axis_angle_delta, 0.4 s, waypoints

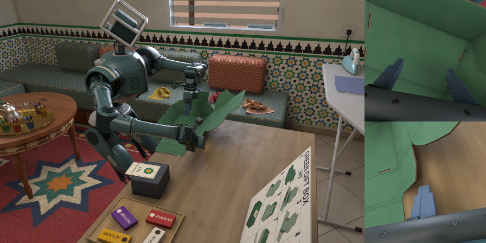R 536 -210 33, 3 74 -67, 100 -4 1, 0. L 388 30 74, -6 -9 -99, -21 98 -7, 80. Base. Camera 892 -1221 725, -35 81 -47, 92 39 -2

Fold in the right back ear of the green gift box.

right position: 0.4 0.0 -0.1; rotation: 0.11 0.10 -0.99 1.4
left position: 1.2 -2.3 -4.8; rotation: 0.56 -0.43 -0.71 9.1
base: 0.0 0.0 0.0
